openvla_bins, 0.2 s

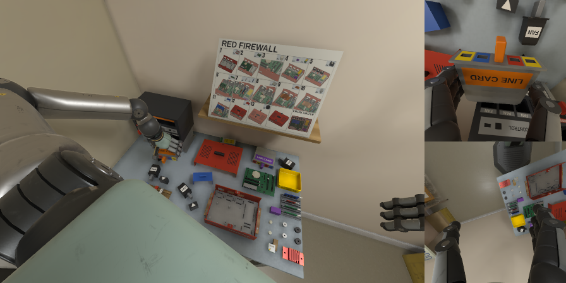R 410 174 276, 0 65 76, -83 -43 36, 126, tips 0 -75 145, 23 74 147, 0 74 147, -23 74 147. L -229 40 801, 5 43 90, -99 -11 11, 113, tips 0 67 145, 23 -63 147, 0 -64 147, -23 -64 147. Base. Camera 1652, 0 -64 -76

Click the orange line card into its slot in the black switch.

128 128 128 128 128 128 255 128 128 128 128 128 128 128 128 128 128 128 128 111 107 105 128 136 137 198 128 128 128 128 128 128 128 128 128 128 128 128 128 128 128
